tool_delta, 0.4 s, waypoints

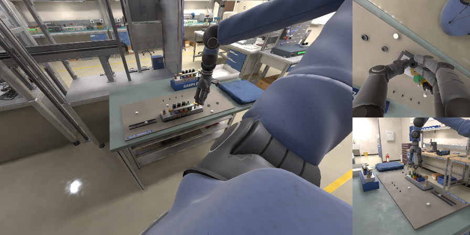R 168 467 639, 1 100 1, -63 1 -77, 10, tips 0 -15 176, 15 16 178, -15 19 179. Base. Head -48 44. Camera 585, 0 70 72, 100 0 0

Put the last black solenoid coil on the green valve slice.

R440520474499500419490t500509496i500493497m500491497 B500500500 E500500
